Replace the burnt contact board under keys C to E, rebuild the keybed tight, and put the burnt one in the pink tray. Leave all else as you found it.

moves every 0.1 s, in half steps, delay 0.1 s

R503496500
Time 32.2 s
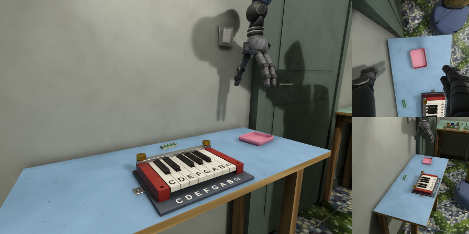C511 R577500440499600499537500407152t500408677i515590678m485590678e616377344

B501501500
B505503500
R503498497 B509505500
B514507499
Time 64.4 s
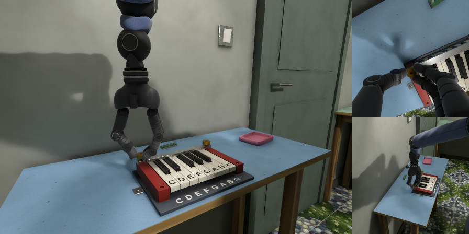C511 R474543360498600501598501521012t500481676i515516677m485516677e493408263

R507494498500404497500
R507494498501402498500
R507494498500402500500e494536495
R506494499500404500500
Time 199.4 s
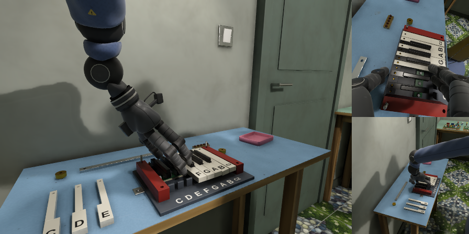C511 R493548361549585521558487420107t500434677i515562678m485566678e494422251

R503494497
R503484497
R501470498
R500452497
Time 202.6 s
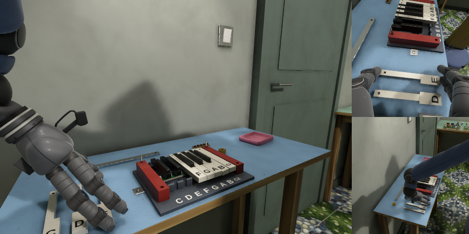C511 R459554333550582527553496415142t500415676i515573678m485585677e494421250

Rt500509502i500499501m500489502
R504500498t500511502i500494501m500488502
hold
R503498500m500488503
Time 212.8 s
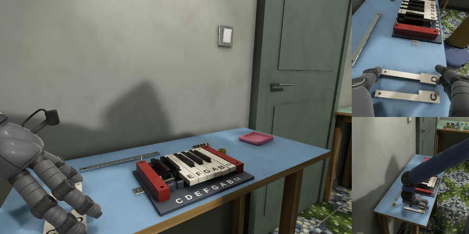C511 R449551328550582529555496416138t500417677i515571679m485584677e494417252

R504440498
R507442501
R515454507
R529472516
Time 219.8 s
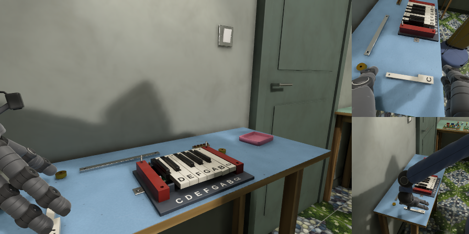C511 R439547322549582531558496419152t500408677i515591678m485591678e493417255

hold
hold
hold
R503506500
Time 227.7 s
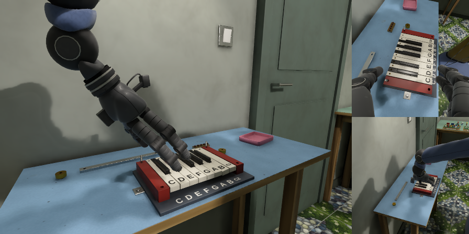C511 R486537351545583533565495424126t500423677i515572678m485572678e501419233

R491494508497470503500t500506500i500488500m500487500
R490498510495462506500t500507500i500487501m500487501
R486496511494454508500t500507499i500487500m500488500
R484496513492450506500t500508500i500488500m500488500
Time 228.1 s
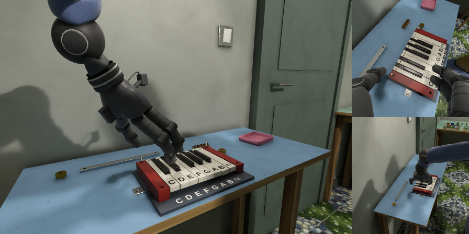C511 R483537353532586540583496444106t500431677i515559678m485559678e505424225

R484496513492450506500t500508500i500488500m500488500e510518482
R483496515491448505500t500509500i500488500m500488500
R483496515491448505500t500510500i500488500m500488500
R485496516490448502500t500510500i500488500m500488500
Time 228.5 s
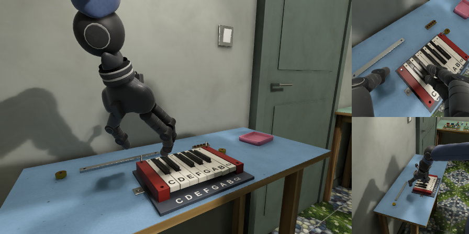C511 R478537357512590543598496481082t500441677i515546678m485545678e507427221

R485496516490448502500t500510500i500488500m500488500
R485496516489448501500t500510500i500488500m500488500
R482496516489448501500t500512500i500488500m500488500e478494539
R482496519490450500500t500512500i500488500m500488500e475488549
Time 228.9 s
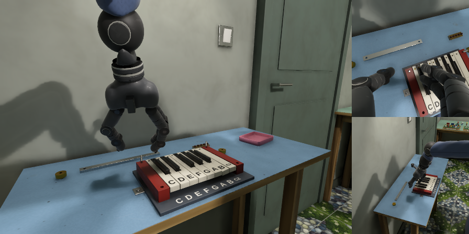C511 R473537361493593536597497526052t500455677i515530678m485530678e504427226

R483496517488448498500t500512500i500488500m500488500
R483496517490448497500t500512500i500489500m500489500
R483496517490448497500t500512500i500494500m500494500
R482498516489448494500t500513500i500495500m500496500
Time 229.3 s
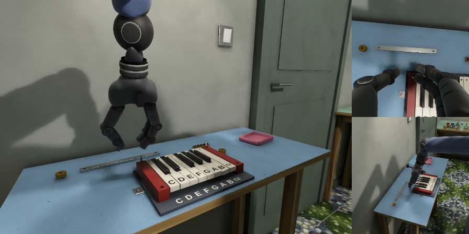C511 R469537364485595526582497557029t500468677i515519678m485519678e498425238

R480496518489448494500t500513500
R482496519491448492500t500501499i500497499m500497499
R482494519492448494500t500503498i500496498m500495498e477492572
R482496516494450492500t500501500i500499500m500499500e480494572
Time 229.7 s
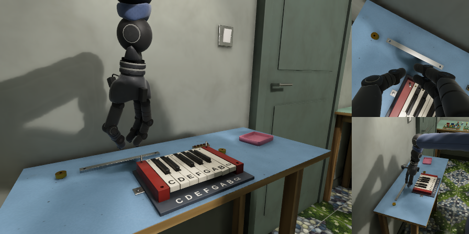C511 R463537368483598512549498587017t500476676i515515677m485515677e493423253

R482496516494448492500t500506500i500498500m500498500e483480574
R480496518495448491500t500508499i500497499m500497499e488464575
R480494518495448491500t500508497i500495498m500495498e491460578
R479496516496450489500t500501501i500502501m500502501e493470569
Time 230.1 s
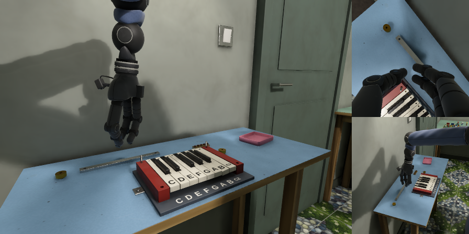C511 R458537372488599502510499599005t500485674i515512676m485512676e491415268

R480496518499450489500e495474563
R480496515500450490500t500497502e496482559
R480496515499450492500e494504542
R483496512501454493500i500501500m500501500e492524532
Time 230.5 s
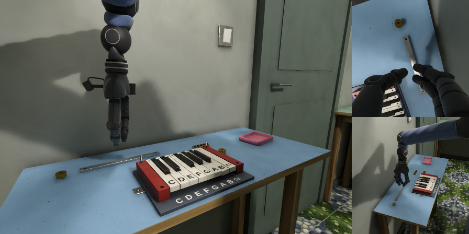C511 R454537375494600499477500597012t500482677i515516678m485516678e490411278

R484496510502462491500e492526522
R488498508502470494500e497504523
R493504505501478496500e499492530
R497520503501486498500e496510527
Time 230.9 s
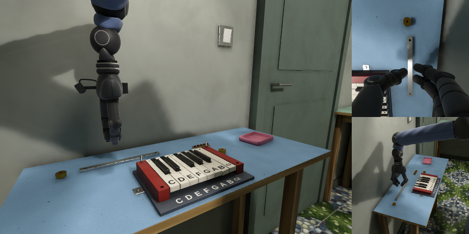C511 R451538377500600499453501588012t500482676i515517678m485517678e489412282

R499536502500492500500e493530515
R501540498
R502530501
R503514500
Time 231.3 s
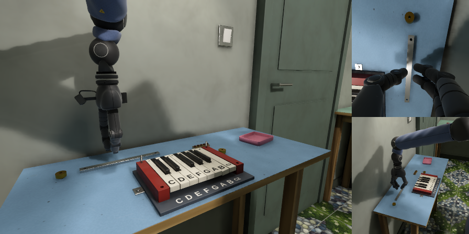C511 R450546377500600499450501587012t500482676i515517678m485517678e488417284

R504500498502500501500
hold
hold
R507502498
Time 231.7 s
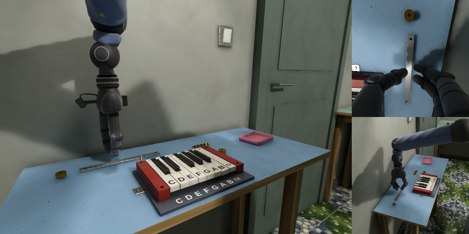C511 R450546377500600500450500587012t500482676i515517678m485517678e488417283

R510512498
R508522496
R504528498
R503522500
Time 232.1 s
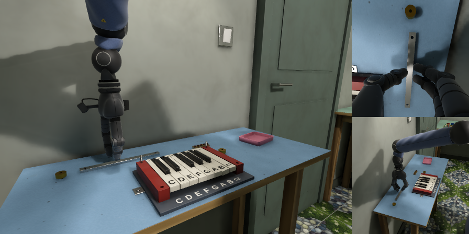C511 R451552377500600500450500587012t500482676i515517678m485517678e488421283

R503512500
hold
R503498500
Rt500504500i500495500m500495500
Rt500505500
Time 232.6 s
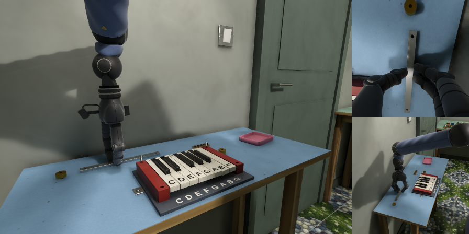C511 R451554377500600500450500587012t500482676i515517678m485517678e487423283

Rt500502500i500495500m500495500
Rt500503499i500497499m500497499
R503498497t500505498i500496498m500496498
Rt500507498i500495498m500495498
hold
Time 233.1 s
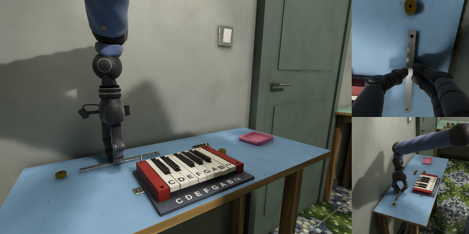C511 R451554377500600500450500587004t500486676i515513678m485512678e487423283

hold
Rt500503499i500496499m500497499
Rt500503499i500496499m500496499
R503498500t500503499i500495499
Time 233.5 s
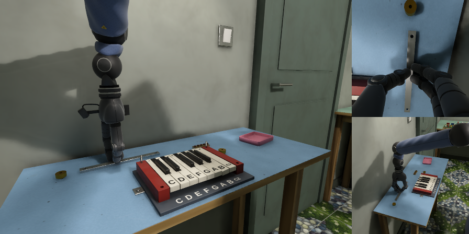C511 R451553377500600500450500587000t500490675i515509677m485509677e487422283

Rt500504498i500495498m500496498
Rt500505498i500495498m500495498
R503498497
Rt500506497i500494498m500494498
Rt500507497
Rt500508496i500493497m500493497
hold
Rt500510496i500492497m500492497
hold
R503496500t500511495i500491496m500491496
R503488500
R503476500t500513493i500490495m500490495
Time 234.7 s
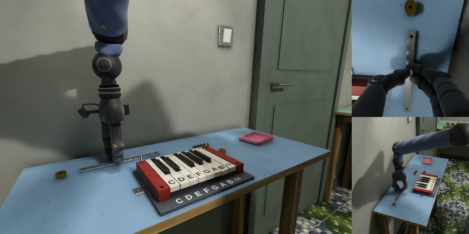C511 R451552377500600500450500587000t500490676i515509677m485509677e487422283

R503454497e503474505
R504436498e506464502
R507434498t500515493i500488495m500488495e506468502
R511444496e505476504
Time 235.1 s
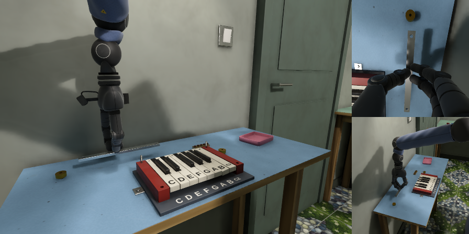C511 R452542377499600500450500587000t500490675i515509677m485509677e489414282

R529464496t500516492i500487494m500487494e504484495
R553482492e503490490
R581490489t500517491i500486493m500486493
R608492488500502500500
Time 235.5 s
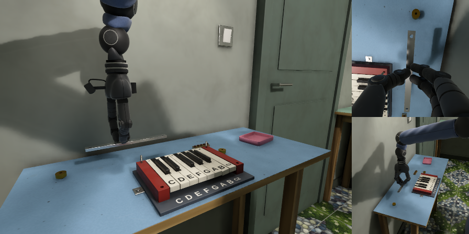C511 R463537376499600500450500587000t500490675i515509677m485509677e490410277

R619496484
R616496484e501504486
R598498487e501502496
R573498490
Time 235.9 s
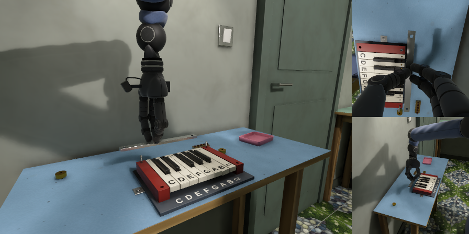C511 R487537373498600500451499587000t500490676i515509677m485509677e491409272

R543504494
R520506498
R508504499
hold
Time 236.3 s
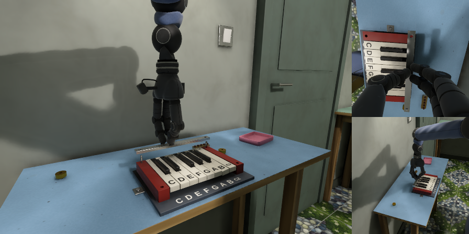C511 R493538372499600500451500587000t500490676i515509677m485509677e491411271

hold
hold
R503498497498502499500
R503500497500502497500
R504504498
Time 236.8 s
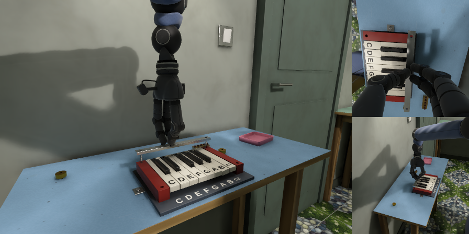C511 R493539372501600500452501588000t500490676i515509677m485509677e491411271

R504506498
R503506500
R501506498
R501506498
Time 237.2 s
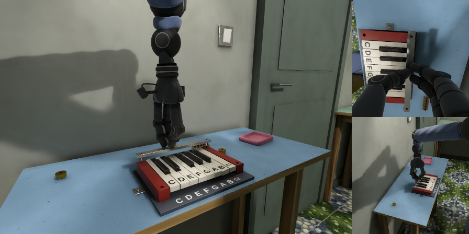C511 R493541372501600500452501588000t500490676i515509677m485509677e491413271

R503506500
R503506500
R503506497
R503506497
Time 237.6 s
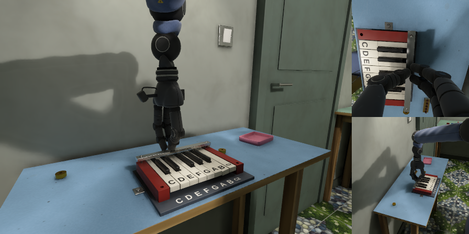C511 R493543372501600500452501588000t500490676i515509677m485509677e490415272

R503506500
R503496500
hold
hold
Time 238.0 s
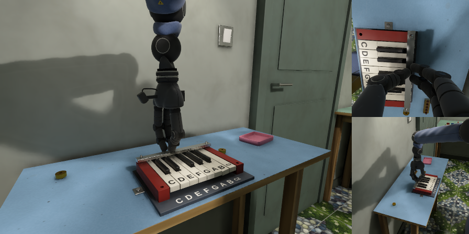C511 R493544372501600500452501588000t500489676i515508677m485508677e490415272

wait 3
Ri500487494
R501494498t500514493i500490495m500490495
Rt500504497i500498498m500498498
Rt500495500i500506500m500507500
Rt500492501i500509501m500509501
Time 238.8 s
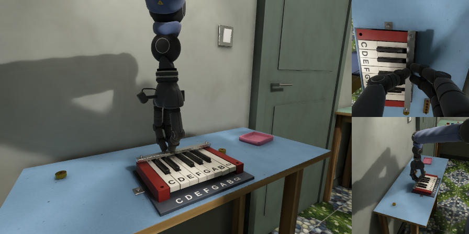C511 R493543372501600500452501588000t500489675i515509676m485509677e490415272

Rt500491502i500510502m500509502
Rt500495501i500505501m500505501
Rm500501500
R504498498
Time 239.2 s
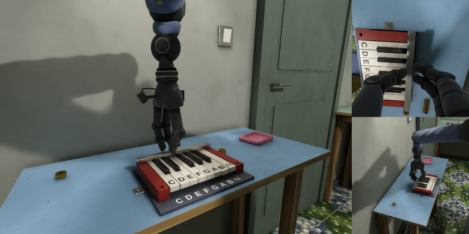C511 R493543372501600500452501588014t500481676i515518678m485517678e490415272

R504502498
R503502500
R503502500
R501502498
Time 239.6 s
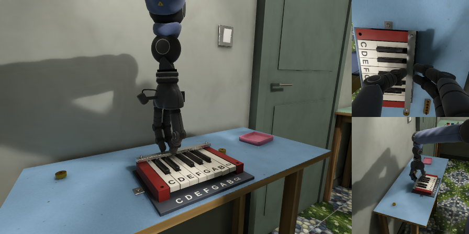C511 R493544372501600500452501588013t500481676i515517678m485517678e490416272

R501502498
hold
hold
hold
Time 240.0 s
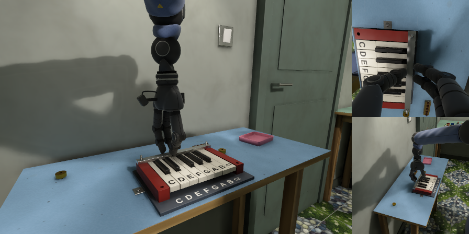C511 R493545372501600500452501588014t500481676i515517678m485517678e490416272

R503484500
R501470498t500495500i500505500m500505500
R494460495500504500500t500491500i500509500m500509500
R484456495500512500500i500508500
R458470492500524500500
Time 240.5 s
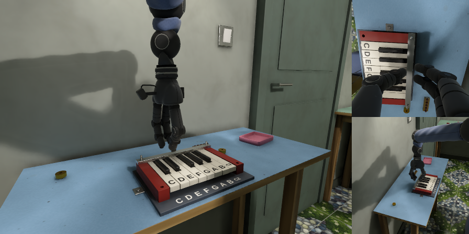C511 R491538371501600500455501590027t500474676i515524678m485524678e491411270

R433488487500536500500e505478504
R408498480500550500500
R392496477500560500500
R387496475502562501500
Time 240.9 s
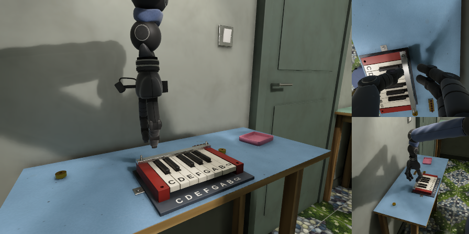C511 R471537367502600499490501600031t500472676i515526678m485526678e492406270

R385496473502564501500e501482524
R385498473502564501500e501480534
R385496476503564503500e498486540
R387498475502562504500e496494546
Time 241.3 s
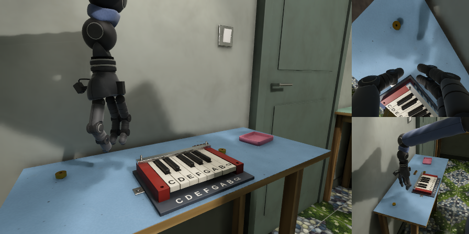C511 R448537362502600499532501595031t500472676i515526678m485526678e493401276

R391498476502560504500e495496553
R408502480500552503500
R430508484500540503500
R459528490500524503500
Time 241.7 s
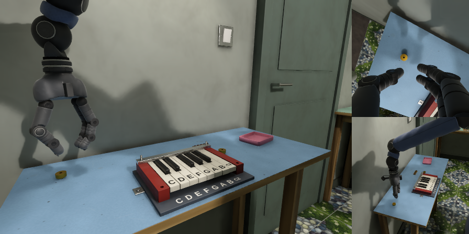C511 R423538357501600498571500571031t500472676i515526678m485526678e492401285

R484546495502512501500
R497544497
R501530498500502503500
R504514498
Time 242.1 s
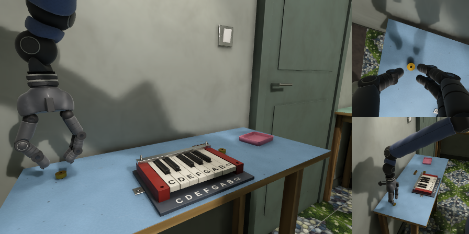C511 R421546356501600499575500567031t500472676i515526678m485526678e490407287

hold
hold
hold
hold
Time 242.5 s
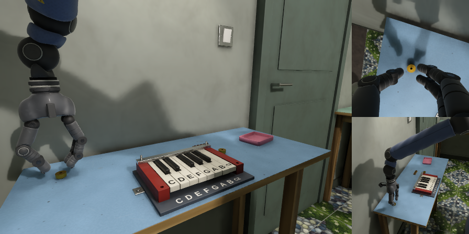C511 R421548356500600499575501566031t500472676i515526678m485526678e490407287

R503506500500502500500
R503516500500506500500
R503524500502508501500
R503526500502508501500t500503500i500496500m500496500
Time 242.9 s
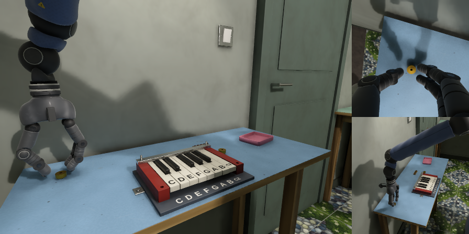C511 R421552356500600499578500563031t500472676i515526678m485526678e490410287

R504518498500506500500t500504500i500495500m500495500
R503510500t500504500
Rt500504500i500495500m500495500
Ri500495500m500495500
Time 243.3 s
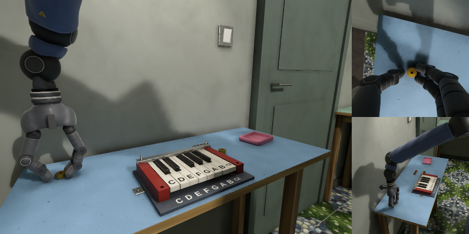C511 R421554356500600499579501561024t500475676i515521678m485521678e489411288

Rt500504500i500495500
Rt500505500i500495500m500495500
Ri500495500m500495500
Rt500505500i500495500m500495500
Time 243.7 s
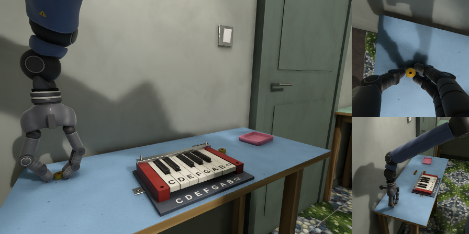C511 R420554356500600499579501561018t500477677i515517678m485516678e489411288

Rt500502500i500499500m500499500
Rt500507497i500496498m500496498
Rt500513495i500492496m500493496
R504500501t500516494i500490496m500490496
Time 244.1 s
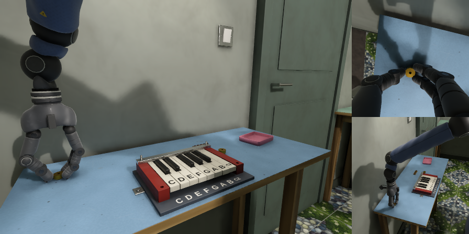C511 R420554356499600498579501561015t500477676i515514678m485514678e489411288

R506494499
R506492499m500490496
R504488498
R503482497i500490496
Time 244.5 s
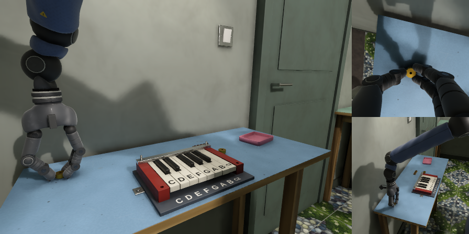C511 R421553356500600499579501561013t500480676i515515678m485515678e489411288

R503472497e502490510
R504454498e505478509
R503440500e508472506
R503436500500498500500e508472506
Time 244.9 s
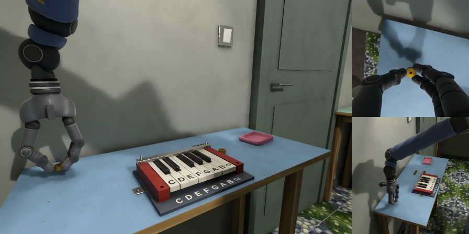C511 R421545356500600499579501561013t500480676i515514677m485515678e491404287

R511444499500492500500e506478502
R528460500500470500500e503494487
R547478502500444500500e497518469
R563490502498428499500e493540455
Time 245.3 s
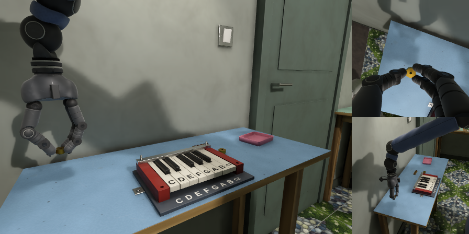C511 R426537357499600499563501578013t500480676i515514677m485515678e493401281

R570494503500420497500e491548454
R573496505500418500500e493544461
R573496505498418499500e495538468
R571496504498418499500e495536478
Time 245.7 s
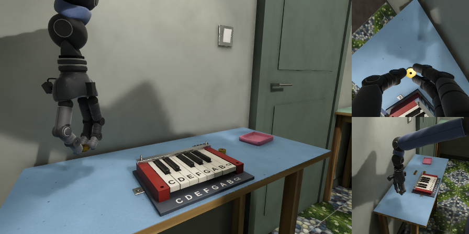C511 R442536358499600500505500600013t500480676i515514677m485515678e492408269

R570496506498420499500e495536481
R570496506500420497500e496538476
R571498504500418497500e495538483
R570496503498418499500e496536486
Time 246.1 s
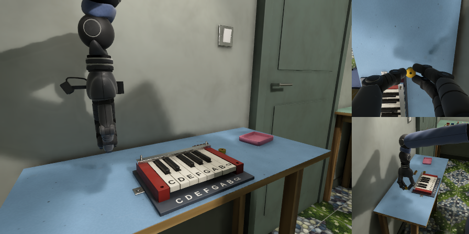C511 R459536360500600500440500580012t500480676i515514677m485515678e492415262

R570496506498420499500e496532489
R566498505498424499500e497516500
R559500504498434499500e501476514
R544506503498450499500e500472518
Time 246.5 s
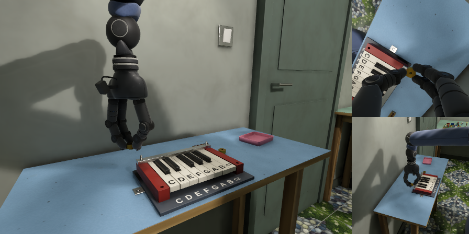C511 R472537361499600499407500538012t500480676i515514677m485515678e492415260

R524512502500472500500e497498513
R508518499501492498500
hold
hold
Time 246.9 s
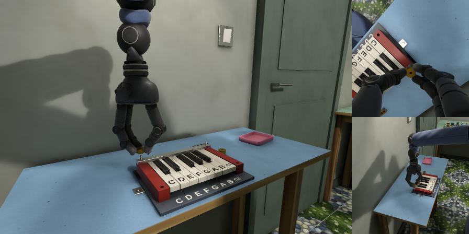C511 R474540361500600499405500531012t500480676i515514677m485515678e492415261

R503494500
hold
hold
R504496498
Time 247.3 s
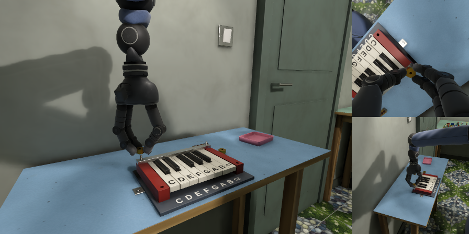C511 R474540361500600499405500531012t500480676i515514677m485515678e492415261

R505498497
R505502497
R504506498
R501506498
R501506498
